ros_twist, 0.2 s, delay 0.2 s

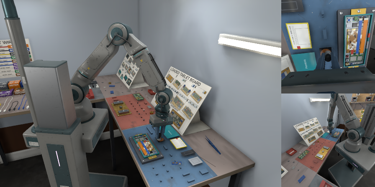R -5 -449 32, -4 7 -100, -47 88 8, 17. Base. Camera -817 -456 636, 90 12 -41, 12 -99 0

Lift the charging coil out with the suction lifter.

twist: {linear: {x: 0.001, y: -0.003, z: -0.013}, angular: {x: 0.06, y: -0.01, z: 0.00}}
gripper: {position: 0.000}
cmd_vel: {linear: {x: 0.000, y: 0.000}, angular: {z: 0.00}}
